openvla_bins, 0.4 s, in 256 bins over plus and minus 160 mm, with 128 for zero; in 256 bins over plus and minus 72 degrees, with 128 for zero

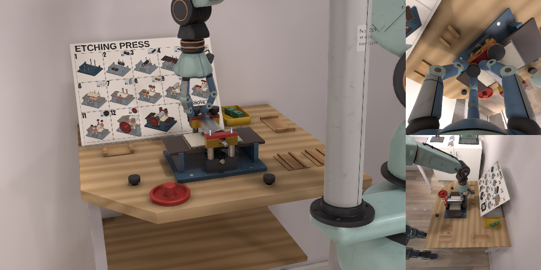R -21 -67 1155, 3 93 36, 54 29 -79, 24, tips 0 -20 146, 18 10 146, -17 10 147. Base. Camera 482, -2 -93 -36

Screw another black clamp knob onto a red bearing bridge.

128 128 128 130 209 160 14 128 131 127 124 126 126 131 125 126 128 128 128
